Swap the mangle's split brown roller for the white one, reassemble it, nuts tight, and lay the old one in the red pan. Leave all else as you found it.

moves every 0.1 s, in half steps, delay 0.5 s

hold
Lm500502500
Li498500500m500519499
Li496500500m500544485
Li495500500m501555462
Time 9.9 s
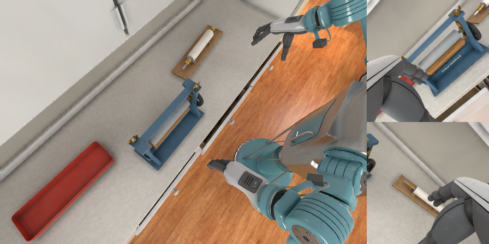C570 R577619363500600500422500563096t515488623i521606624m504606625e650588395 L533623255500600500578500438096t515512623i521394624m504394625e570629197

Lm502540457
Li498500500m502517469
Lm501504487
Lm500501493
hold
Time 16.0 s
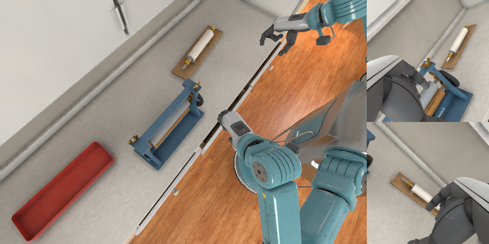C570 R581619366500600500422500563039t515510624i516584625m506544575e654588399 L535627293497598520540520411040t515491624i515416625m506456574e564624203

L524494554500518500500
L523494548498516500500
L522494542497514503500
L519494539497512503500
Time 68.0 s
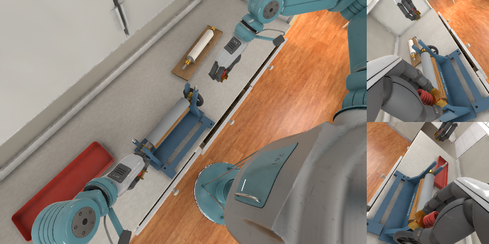C570 R537626340500600500419500441020t515529624i521563625m505564625e625575366 L470626256500600500460500408020t515470624i521435626m505435625e471577165

R500606500500520500500 L500606500500478500500
R500606500500522500500 L500604500500478500500
R500606500500522500500 L500604500500478500500
R500604500500522500500 L498604501500478500500
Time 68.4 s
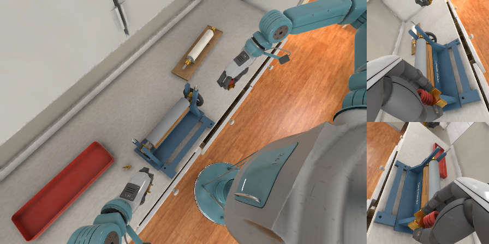C570 R545640340500600499411500455020t515529624i521563625m505564625e635581364 L472640248501600499476499403020t515470624i521435626m505435625e476583156

R500600500500522500500 L500600500500478500500
R500590500501520502500 L500590500500480500500
R500576500501516502500 L500576500501484502500
R498552501501510502500 L500552500501490502500
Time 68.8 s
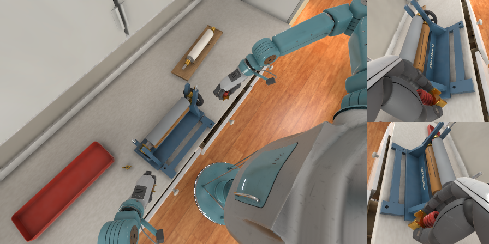C570 R545662340501600499405500469020t515529624i521563625m505564625e632587365 L472662248502600499491499400020t515470624i521435626m505435625e474588158

R498524501 L500524500
R500506503502502499500 L497506500498498501500
hold
hold
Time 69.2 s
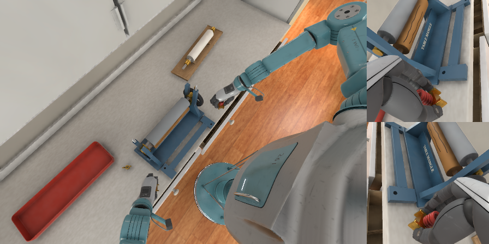C570 R545683339501600498401501484020t515529624i521563625m505564625e627597366 L472683248503600499506498400020t515470624i521435626m505435625e471596163

hold
R500506500 L500506500
R500512500 L500512500
R500514500 L501514502
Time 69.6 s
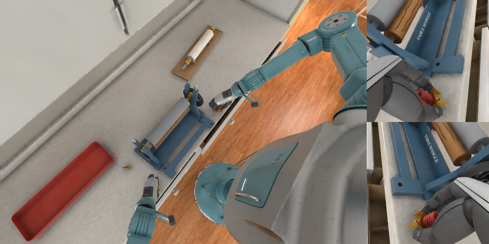C570 R545690339501600499401501488020t515529624i521563625m505564625e625603366 L472690248502600499511499401020t515470624i521435626m505435625e471601165

R499514498t502519494i500487496m500493498 L500514500t502481494i500514496m500506498
R502510499t501507499i500496499m500498500 L502510499t500493499i500505499m500502500
R500506500t500499500i500501500m500501500 L500504500t500501500i500499500m500499500
Rt500499500 L500502500t500501500i499499500m500499500
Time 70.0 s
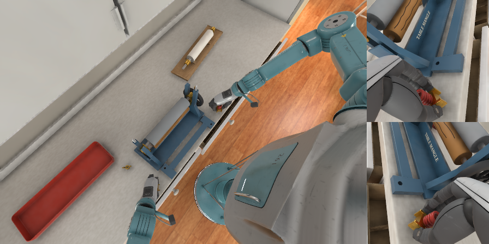C570 R545691340501600499401501489020t515529624i521563625m505564625e625603366 L472691248502600498511498401020t515470624i521435626m505435625e471601165

Rt500499500i500502500m500502500 Lt500501500i499498500m500498500
Rt500499500i500502500m500502500 Lt500501500i500498500m500498500
Rt500495500i500506500m500506500 Lt500506500i500494500m500494500
Rt500493500i500506500m500506500 Lt500507500i500494500
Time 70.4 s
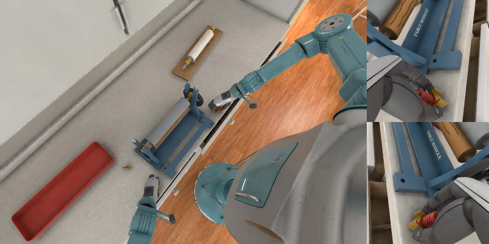C570 R545694339501600499401501488022t515528624i521564625m505565626e624605365 L472694248502600499511498401022t515471625i521435626m504434625e471603166

Rt500495500i500505500 Lm500497500
Rt500498500
R502494499 L500496500i500500499
R502476499 L500486500
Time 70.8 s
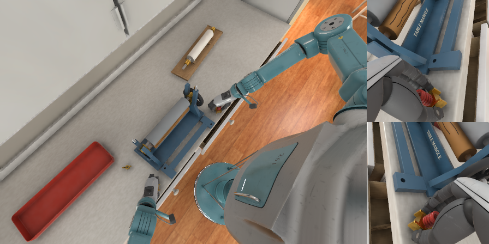C570 R545694340501600499401501489026t515526625i521567625m505567626e624605365 L472694248502600498511498401026t515473625i521432626m504432625e471603166

R501458502 L500476500
R498450501496502501500t500501500 L500470500
R498452501493506501500t500498500i500503500m500503500 L500470500
R500458503488510497500t500492500i500508500m500509500 L500470500
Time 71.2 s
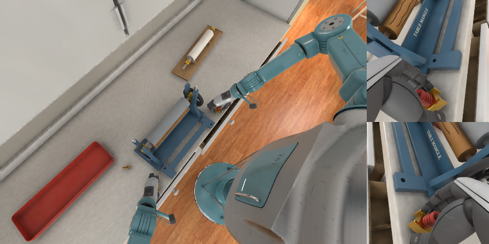C570 R545694340501600499401501489037t515520625i521572625m505572626e624605365 L472694248502600498511498401037t515479625i521427626m504427625e471603166

R498464504482514496500t500487500i500513500m500514500 L500468500
R498470507476518496500t500483500i500516500m500516500 L498464501503498500500
R498476507472522494500t500482500i500517500m500517500 L500458503503494500500t500502499i500497500m500497500
R495480509471524492500i500512500 L502452506501490502500t500508499i500491500m500491500
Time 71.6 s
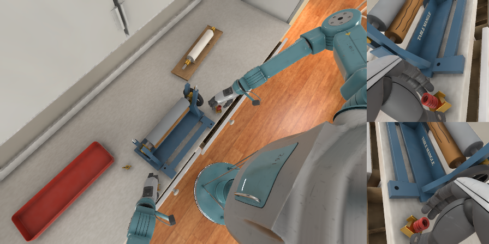C570 R545686340501600497401500490037t515520625i521573625m505572626e627601366 L472689248502600498511498401037t515480625i521427625m504427625e471601165

R491486512469522493500m500507499e494488502 L507450512501486502500t500512500i500488500m500487500
R488494517471522495500e490490503 L515454526501484502500
R483498521471524495500i500501500 L522460538504484502500
R482502522472524494500 L526464543504484502500
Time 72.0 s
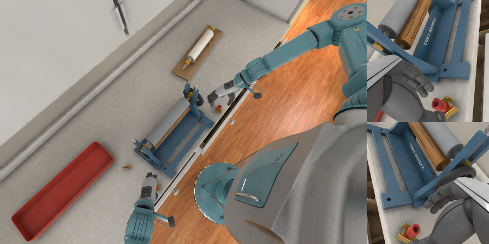C570 R545678340502599483400503501069t515505625i521589626m504589626e629596366 L472682248502600500512499401038t515480625i521427625m504427625e472598162

R479504522471524495500 L528464542501484502500e481498538
R479506522469522493500 L529464543501484502500e478496543
R480504523469522493500 L527464545504484502500
R480504523471524495500 L527466545504484502500
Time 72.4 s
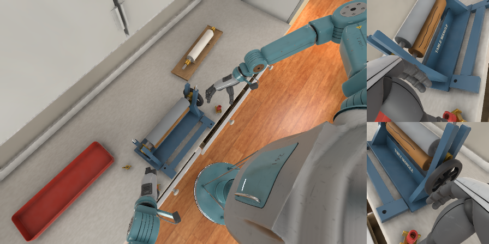C570 R543676342502593462402509516088t515495625i521598626m504598625e628594366 L474672252501600501522501402061t515491625i521416625m504415625e473596160

R482504522471524495500 L527466545501486502500
R480506520471524495500 L526468546501486502500
R480506520472524494500 L520470548504484502500
R482506522472524494500 L518472549504484502500
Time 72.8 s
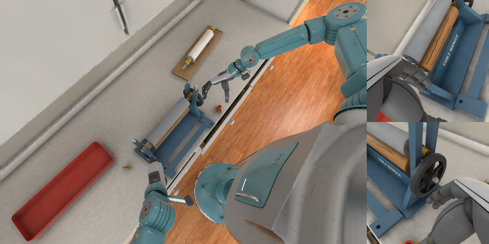C570 R538676346499582443406519529088t515495625i521599626m504599625e625596367 L480664261499600502534503406063t515492625i521415625m504414625e469596168

R480506520471522495500 L515474549502484503500e491494576
R482508522471522495500 L512476551501484502500e493492576
R482508522472522494500 L510480555501484502500e495494572
R482506519472524494500 L506482556504486502500e502498572
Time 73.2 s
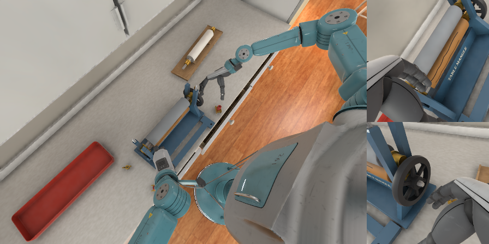C570 R534677350490569428413530540088t515495625i521599626m504599625e622601366 L485657271497600504544505410063t515492625i521415625m504414625e465597180

R481506518471524495500e491530492 L504484558504486502500
R482506519471524495500e494536489 L500488558504484502500
R483508521471522492500e487534490 L500490561502484503500
R484506518471522492500e490530490 L498490562502484503500
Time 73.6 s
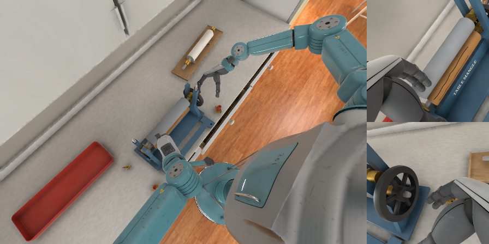C570 R530677354480553417422543546088t515495625i521599626m504599625e619606366 L488652281496600505554507416063t515492625i521415625m504414625e463596195

R481506512471524495500e491530489 L497490561504486502500
R484506505471524495500e497528490 L496492556504486502500
R483506498472524494500e500526490 L498498550501486502500
R484506489472522494500e504526489 L497510538501486502500
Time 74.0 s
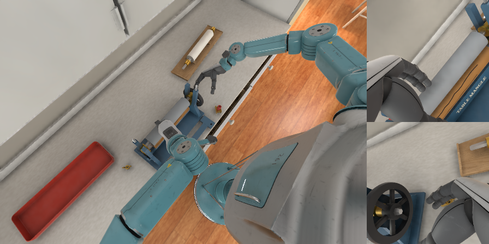C570 R525678358468535412432556548088t515495625i521599626m504599625e616612364 L488649294493600507563510423063t515492625i521415625m504414625e464596209

R485504484472524494500e510522490 L497520528504488502500
R487504480471524495500e513522490 L495528514504490502500
R490502480474520495500e513520490 L496530505501490502500
R492500486485512497500e509512493 L498522501
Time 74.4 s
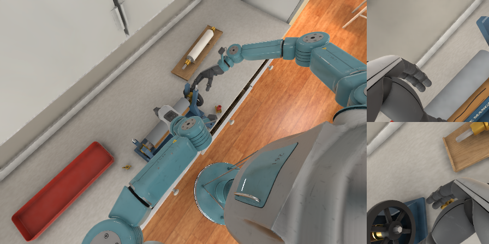C570 R521678360454518413443569545088t515495625i521599626m504599625e614618362 L488647306491599508571512430063t515492625i521415625m504414625e468596223

R495500494e504508495
hold
R499500498500500500500
hold
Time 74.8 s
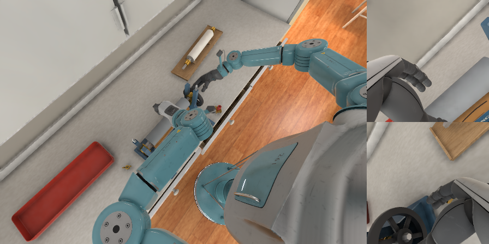C570 R518679357441503420453580538088t515495625i521599626m505598625e616623360 L487652311490599509576513437063t515492625i521415625m504414625e471598229

R500500500
hold
hold
hold
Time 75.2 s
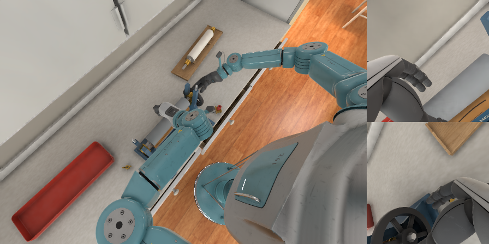C570 R517679356438501422455582536088t515495625i521599626m505598625e617625359 L487653311489599508578514438063t515492625i521415625m504414625e471600230

hold
hold
hold
hold
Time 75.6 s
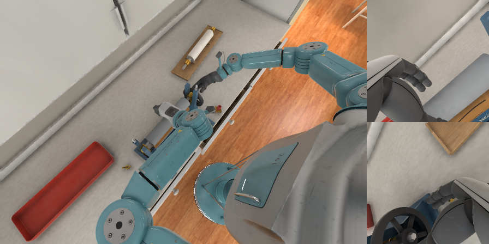C570 R517679356438501422455582536088t515495625i521599626m505598625e617625359 L487654311489599508577514438063t515492625i521415625m504414625e471600230

hold
hold
hold
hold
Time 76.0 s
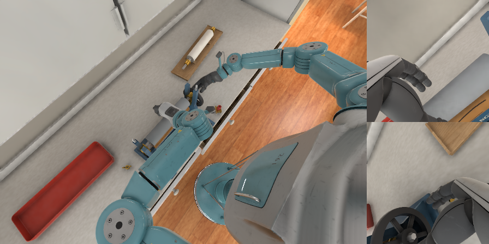C570 R517679356438501422455582536088t515495625i521599626m505598625e617625359 L487653311489599508577514438063t515492625i521415625m504414625e471600230

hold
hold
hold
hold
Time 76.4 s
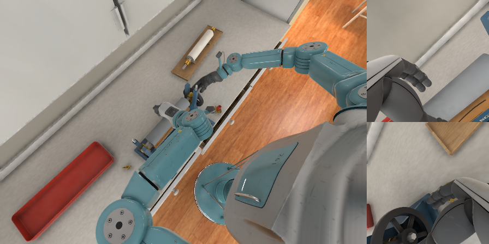C570 R517679356438501422455582536088t515495625i521599626m505598625e617625359 L487653311489599508577514438063t515492625i521415625m504414625e471600230

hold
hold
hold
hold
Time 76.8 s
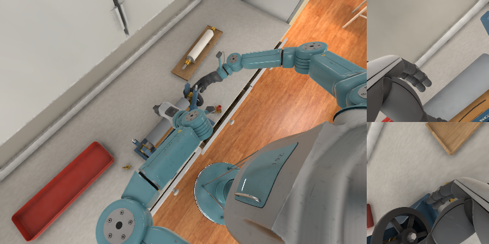C570 R517679356438501422455582536088t515495625i521599626m505598625e617625359 L487653311489599508577514438063t515492625i521415625m504414625e471600230

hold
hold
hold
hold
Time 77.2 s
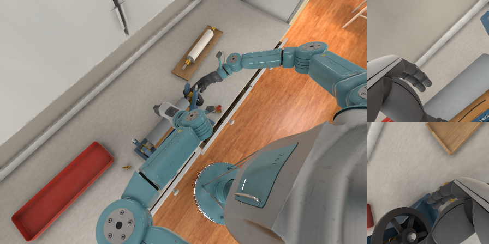C570 R517679356438501422455582536088t515495625i521599626m505598625e617625359 L487653311489599508577514438063t515492625i521415625m504414625e471600230

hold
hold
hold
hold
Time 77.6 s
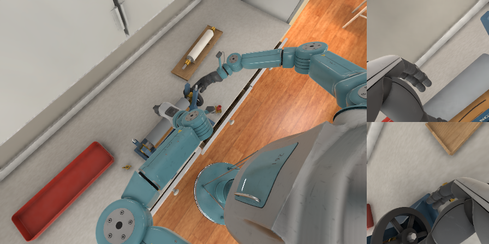C570 R517679356438501422455582536088t515495625i521599626m505598625e617625359 L487653311489599508577514438063t515492625i521415625m504414625e471600230

R500498500509500511500 L500506500
R497496500517500522500e516530482 L498510501
R497496500522500528500 L498512501
R497496500522500528500e515544471 L498510501
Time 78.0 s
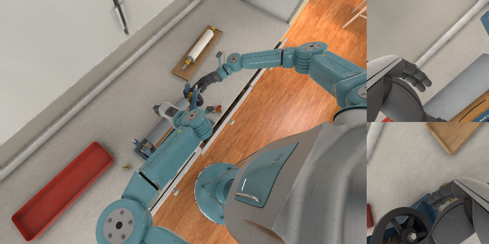C570 R517679356438501422455582536088t515495625i521599626m505598625e617625359 L487653311489599508577514438063t515492625i521415625m504414625e471600230

R496494501521500530500 L498510501
R496496501521500530500e507544467 L498510501
R496496501522500528500e505544464 L500510500
R497496500522500528500 L500510500
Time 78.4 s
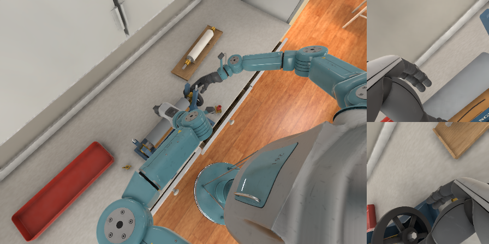C570 R516678356438501422447574542088t515495625i521599626m505598625e619627357 L487655311489599508577514438063t515492625i521415625m504414625e471600230

R497494500522500528500 L498510501
R497496500522502528500 L498512501
R496496498521500527500 L498512501
R495496496520500525500e481532466 L498510501
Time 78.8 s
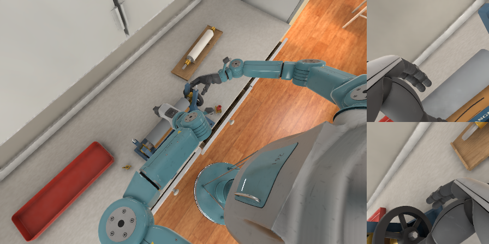C570 R515677356438500421433553552088t515495625i521599626m505598625e621636351 L486657311489599508578514438063t515492625i521415625m504414625e472602230

R489496489514500517500 L498510501
R484500479507500509500 L500510500
R479498476 L500510500
R478500474t500502500i500498500m500497500 L498508501t500497500i500504500m500503500
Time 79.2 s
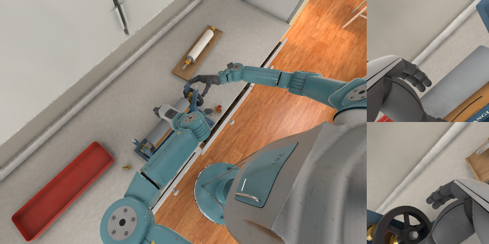C570 R515676356438500422425530559088t515495625i521599626m505598625e620644344 L486659312489599508577514438063t515492625i521415625m504414625e472603230

R485500481t500504500i500496500m500494500 L498506501t500495500i500506500m500505500
R494500492t500504500i500496500 L500504500m500505500
Rt500504500i500496500m500495501 Lt500496500i500505500m500505500
Rt500504500i500496500m500495501 Lt500496500i500505500m500505500
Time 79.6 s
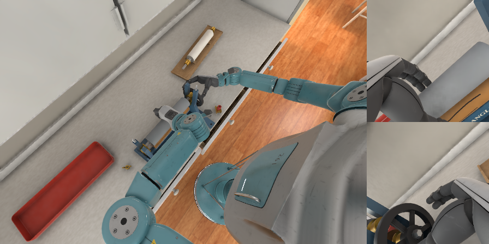C570 R512676353438500422423516561088t515495625i521599626m505599625e617649339 L486661312489599508578514438063t515492625i521415625m504414625e472604230

Ri500496500m500495500 Lt500496500i500505500m500505500
Rt500503500i500496500m500495500 Lt500496500i500499500m500505500
Rt500503500i500496500m500495500 Lt500496500m500505500
Rt500503500i500496500m500495500 Lt500499500i500501500m500501500
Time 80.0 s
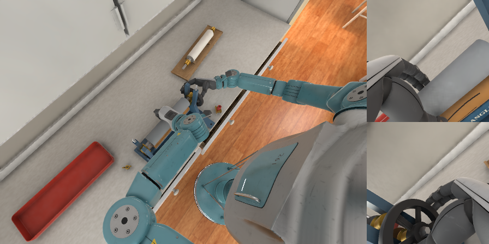C570 R510675350438500422423516561079t515499625i521594626m505593625e616650338 L486662312489599508577514438053t515488625i521420625m504419625e472605230

Rt500503500i500496500m499500500 Lt501487498i500510499m500504499
Rt500503500i500501500 Lt502475494i500518497m500508497
R503500500t501504500i500502500 L500496500t503468491i500521495m500512496
R505500504t501510500i500493500m500495499 L500486500
R506500508t502522498i500483499m501490498 L500466500t503468490i499522494m500514496
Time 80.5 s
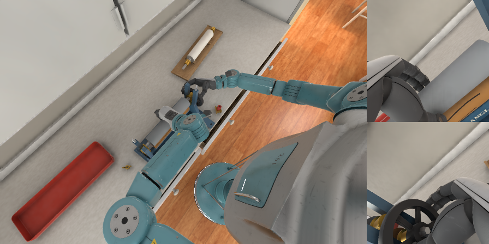C570 R510676350438500422423516561069t515504625i521589626m505587626e616650338 L486662312489599508577514438045t515484625i521422625m504424626e472605230

R510500513t502532496i499476498m501486498 L501436502
R512498516 L501410502e490452497
R518500519t502533494i499477497m500486498 L501400502e490444497
R517500522t502534494 L501398502e493444498
